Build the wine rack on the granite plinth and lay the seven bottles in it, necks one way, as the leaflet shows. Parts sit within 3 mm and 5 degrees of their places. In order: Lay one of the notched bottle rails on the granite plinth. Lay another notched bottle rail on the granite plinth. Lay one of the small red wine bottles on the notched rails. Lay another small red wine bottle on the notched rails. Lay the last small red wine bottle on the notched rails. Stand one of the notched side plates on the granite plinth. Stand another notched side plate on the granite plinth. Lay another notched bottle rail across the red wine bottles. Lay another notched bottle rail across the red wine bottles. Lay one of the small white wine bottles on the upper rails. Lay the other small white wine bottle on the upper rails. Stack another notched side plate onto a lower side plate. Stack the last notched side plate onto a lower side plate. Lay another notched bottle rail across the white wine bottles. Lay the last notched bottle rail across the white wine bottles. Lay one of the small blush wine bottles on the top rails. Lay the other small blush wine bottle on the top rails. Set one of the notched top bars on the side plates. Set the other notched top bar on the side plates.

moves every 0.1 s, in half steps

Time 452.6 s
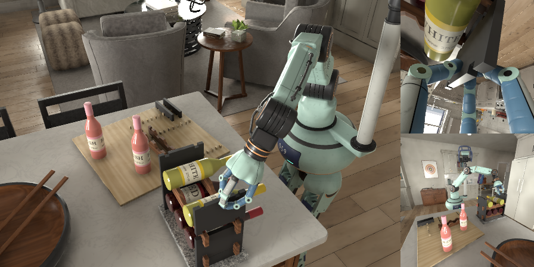C537 R512675411455586477540496409005t500485645i505507642m495507641e577610504

hold
R500496500
R501492502
hold
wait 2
R499498498
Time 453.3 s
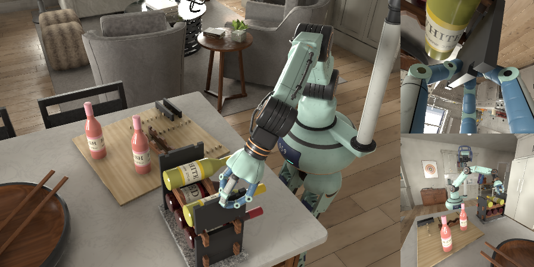C537 R513674412455586477540496409005t500485645i505507642m495507641e578609505

R498498497501500502500
R498498497504498502500
hold
R500502500
R501504502
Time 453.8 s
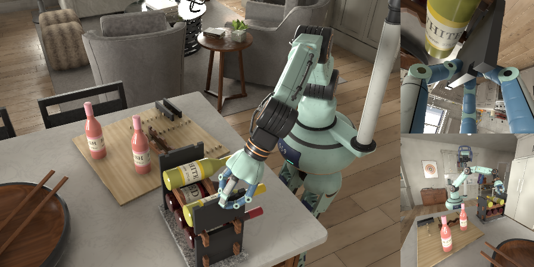C537 R512674411454586478541498409005t500485645i505507642m495507641e577610504

R500508500
R500510500
R500510500
R500508500
R500510500
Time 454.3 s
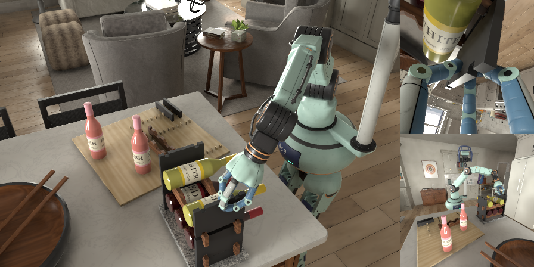C537 R512677411454586478541498409005t500485645i505507642m495507641e577611503

R500510500
R500510500
R500500500
hold
hold
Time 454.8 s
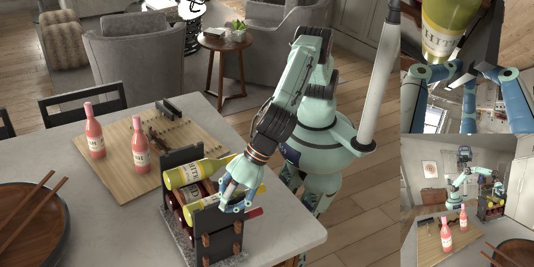C537 R512678411454586478541498409005t500486645i505507642m495507641e577611503

hold
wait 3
R504500502
R505500504
hold
R499500503
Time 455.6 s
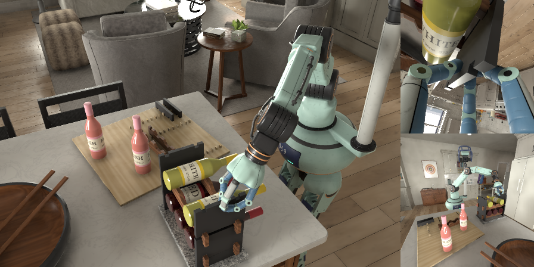C537 R513677412454586478541498409005t500486645i505507642m495507641e578610504

R498500501
R497500499
R499500498
R501500497
hold
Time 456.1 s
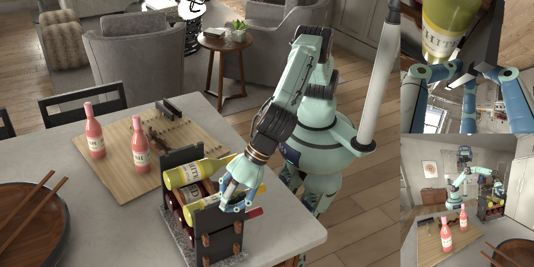C537 R512678411454586478541498409005t500486645i505507642m495507641e577611503

R503500498
hold
R503502501
R501502502
R499500503
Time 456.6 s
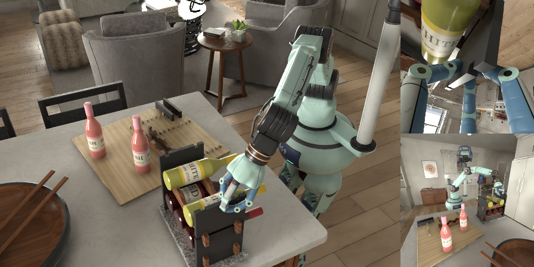C537 R513678411454586478541498409005t500486645i505507642m495507641e577610503

R498504501
R500506500
R500500500
hold
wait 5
R497500499
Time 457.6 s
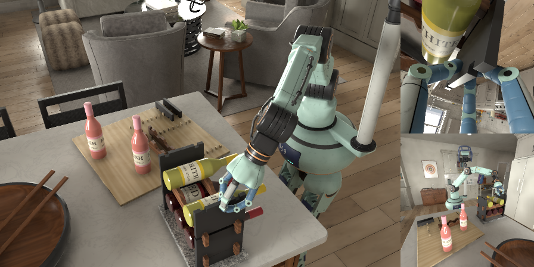C537 R513678411454586478541498409005t500486645i505507642m495507641e577611503

R498500497
R501498497
hold
R503500501
R501500502
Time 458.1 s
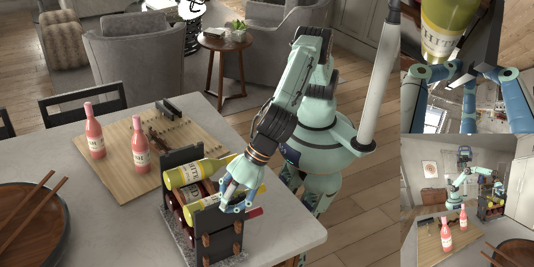C537 R513678411454586478541499409005t500486645i505507642m495507641e577611503

R502500503
R499500503
hold
R497500502
R497502499
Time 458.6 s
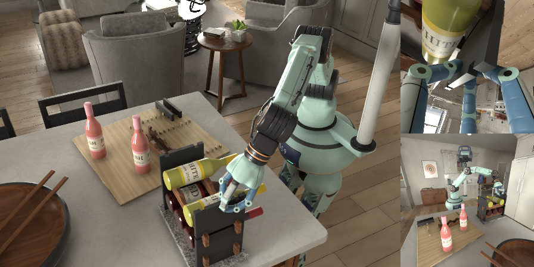C537 R513678411454586478541498409005t500486645i505507642m495507641e577610504

hold
R502502499
R502502499
R502506499
R500508500
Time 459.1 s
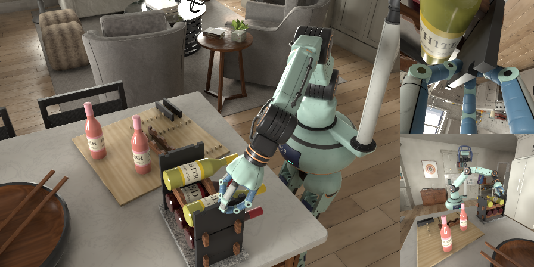C537 R512679411454586478541498409005t500486645i505507642m495507641e577611503

R500510500
R501510502
R501512502
R499500498
hold
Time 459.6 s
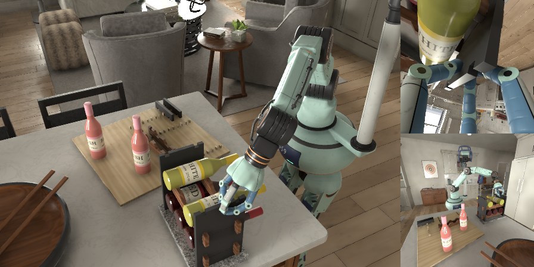C537 R513680411454586478541498409005t500486645i505507642m495508641e577611503

hold
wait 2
Rt500526484i477483479m523483480
Rt500512494i488491492m511491492
Rt500499500i500500501m499500500
Rt500497500i502501500m498501500
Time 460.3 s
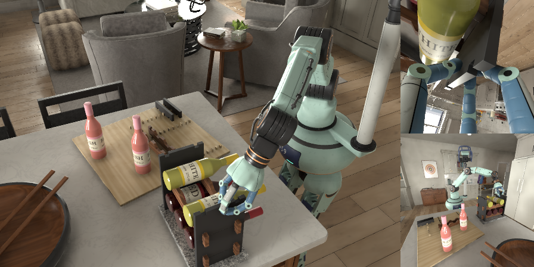C537 R513680411454586478541498409008t500483646i506508643m494508642e577611503

Rt500497500i503502500m497502500
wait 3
Rt500501500
hold
hold
R501478502t500497500i505502501m495501501
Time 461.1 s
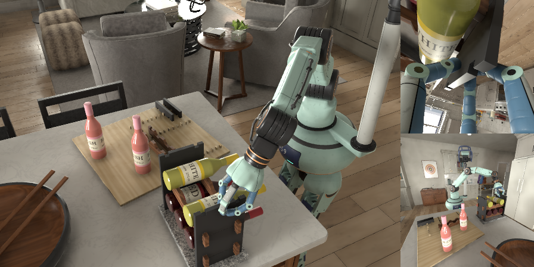C537 R512680411454586478541498409013t500482646i509509643m492510642e577611503

R499454506500502500500t500496500i508502502m492502503
R495436528497508495500t500495501i509502503m491502504
R487434552495516489500i507501503m492502503
R483436575493524486500i505501502
R480444587492530481500m497500501
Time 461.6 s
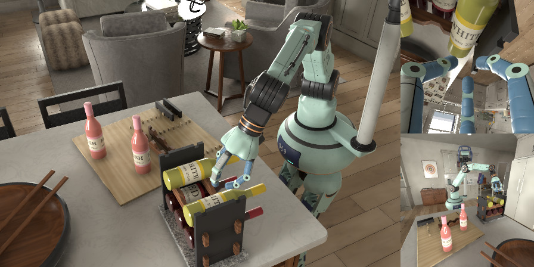C537 R510665421458588479531492405029t500477646i519511646m481512646e578604511

R474454593494532480500t500499500
R469468596495530482500m499500500
R464486600496530483500i501500500m499500500
R461498602496528483500
R457510600497526485500
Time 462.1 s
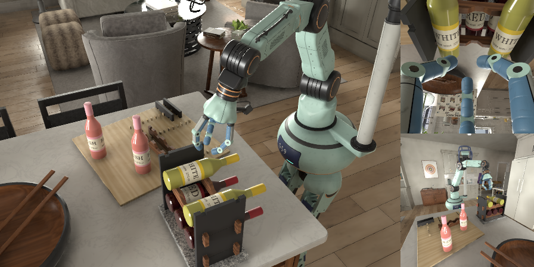C537 R502658448468593484501484401031t500476646i520512646m480512646e576596526

R454518599496526488500
R454526595496524488500
R453530593499522488500
R453534591500522490500
R453538591500522490500
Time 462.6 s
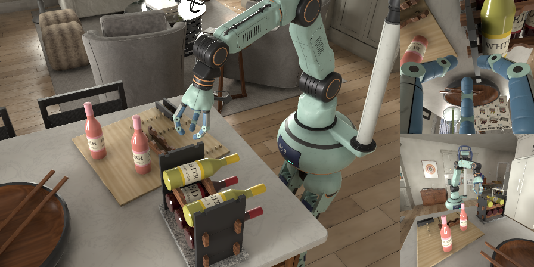C537 R488666476476596488476482405032t500476646i521512646m479512646e572594535

R455538589500520490500
R453540591499520491500
R453544591499522491500
R456546588500522490500
R455546587500522490500
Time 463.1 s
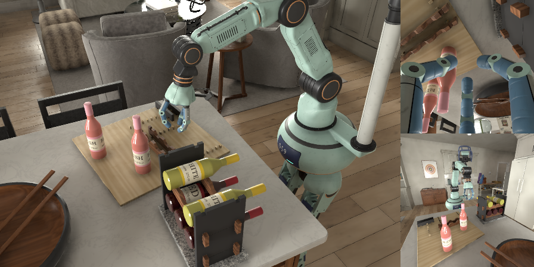C537 R475678501483598491456485412032t500476646i521512646m479512646e564596541

R457548586500522490500
R459552584503522491500
R461556585503524491500
R462560582502526492500
R463562581502526492500
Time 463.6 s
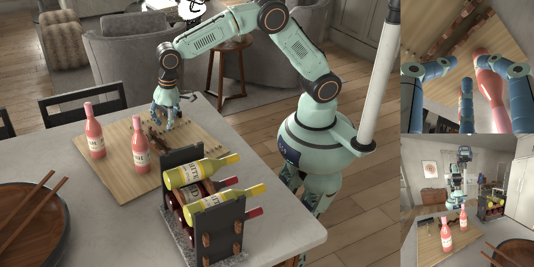C537 R465691521490599495438490422032t500476646i521512646m479512646e552603547

R465564580503526491500
R467566576503526491500
R471568571504524492500
R474562561505520494500
R481550542504514495500
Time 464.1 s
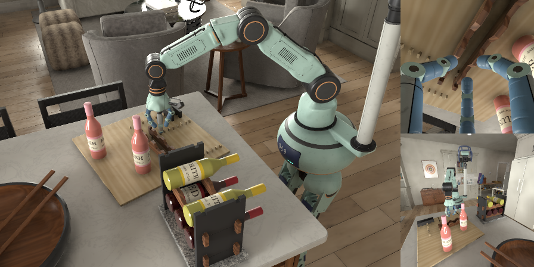C537 R457709541499600499421498438032t500476646i521512646m479512646e539615553

R488538525501510497500
R495522513
hold
hold
hold
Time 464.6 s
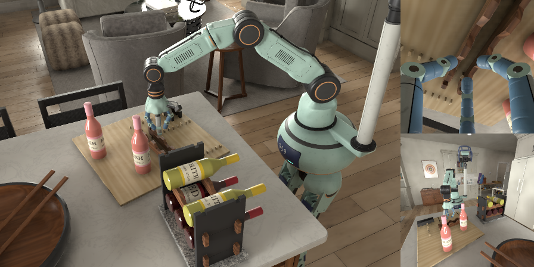C537 R455714545500600499419500442032t500476646i521512646m479512646e536618554

R502522499
R503544498
R502556496502500499500
R501554497
R500548500
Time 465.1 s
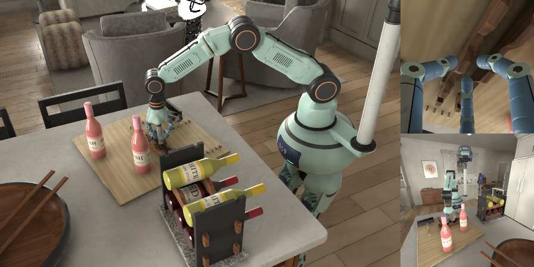C537 R456726544500600500419500442032t500476646i521512646m479512646e533622553

R500536500
R500520500
hold
hold
hold
Rt500511500i490494500m510494500
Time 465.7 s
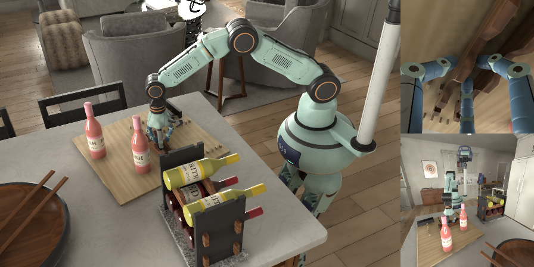C537 R456730544500600500419500442032t500476646i521512646m479512646e531625553

Rt500512500
Rt500504500i497498500m503498500
Rt500507495i490494493m510494493
Rt500518488i478487483m522487483
Rt500526483i471483476m529483476
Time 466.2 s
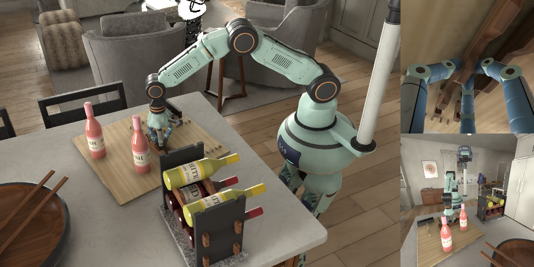C537 R456730544500600500419500442008t500484645i507507643m493507642e531625553

R500488500t500528481i477483479m523483479
R500466500t500530481i475482477m525482477
R502442499t500528482
R505424494i475482476
R514414485
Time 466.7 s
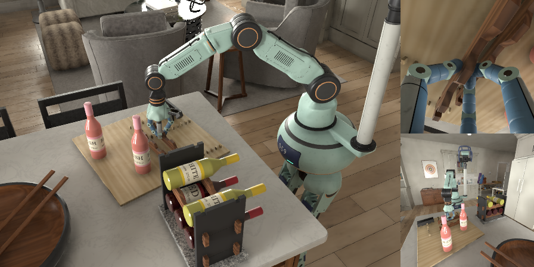C537 R456719544500600500419500442005t500485645i505507642m495507641e535619553

R526406475500500500500
R538406464
R545412457
R549416452502502499500
R553420446
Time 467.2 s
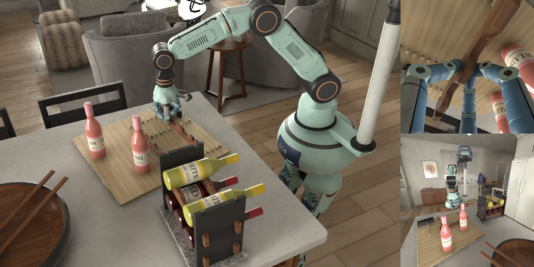C537 R465697536499600500419500442005t500485645i505507642m495507641e549605550

R555426443499502498500
R556432437
R556438433501502497500
R555442425501504497500
R554452419499506498500
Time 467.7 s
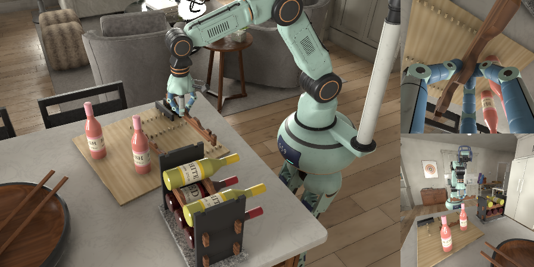C537 R482676517500600501417500444005t500485645i505507642m495507641e562596546

R551460416499504498500
R551466412501504497500
R547474407501506497500
R545482403499506498500
R544484402499506498500
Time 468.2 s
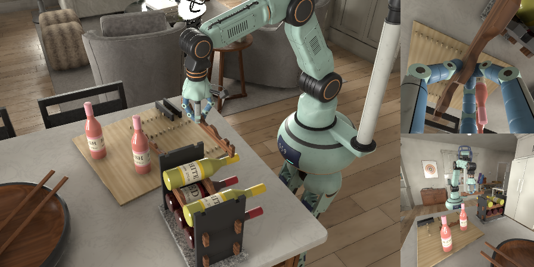C537 R495668495501600502415502448005t500485645i505507642m495507641e568595538

R542482403499506498500
R540482402499506498500
R536482400499506498500
R532478398499506498500
R527478401499506498500
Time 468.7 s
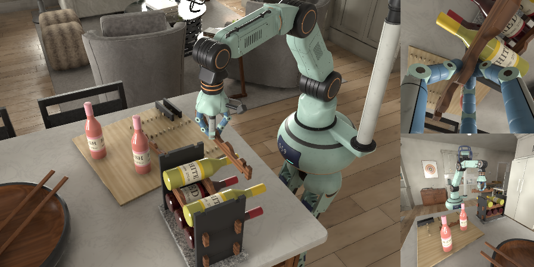C537 R506663468502600502412502453005t500485645i505507642m495507641e568601525

R522478409499506498500
R517484423499506498500
R514492442
R508498465
R503498486
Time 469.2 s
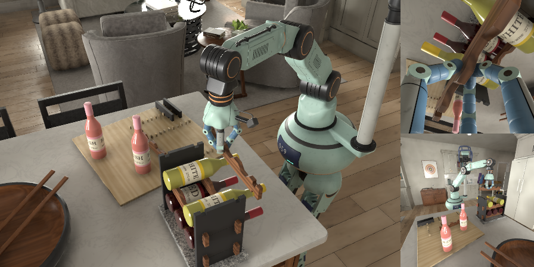C537 R511659447503600502410503457005t500485645i505507642m495507641e564611512

hold
hold
R481508511496502501500
R464518522493502500500
R454528529491502501500
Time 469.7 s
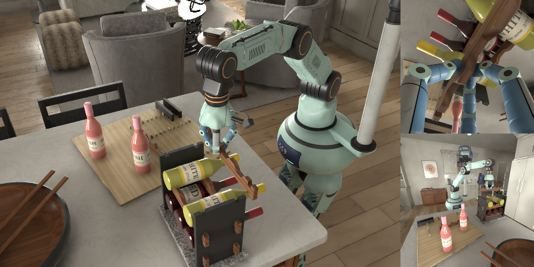C537 R508661449503600499409502458005t500485645i505507642m495507641e563611514

R456534528491502501500
R473536517
R489532505
R500520500
hold
